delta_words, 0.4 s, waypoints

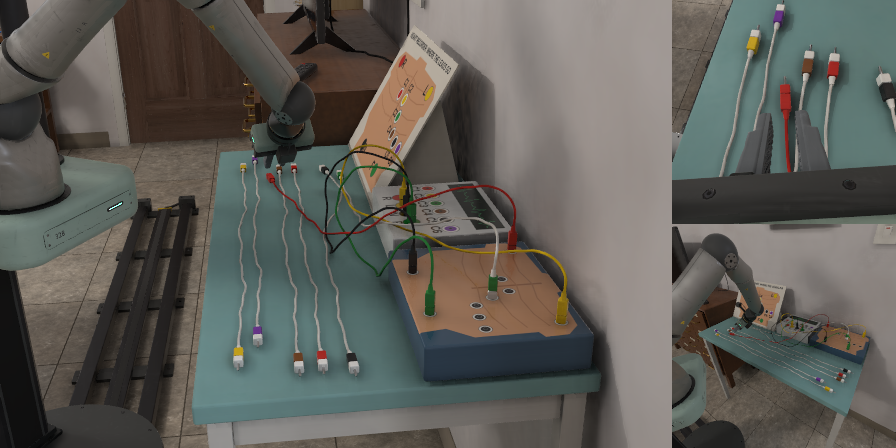R -135 506 1510, -23 69 68, 94 -2 33, 19. Base. Camera 567, -1 39 92, 100 3 0

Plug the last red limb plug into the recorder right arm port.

R down 13 away 2 tipaway 1 cw 1 tipleft 1 close 1 B500500500
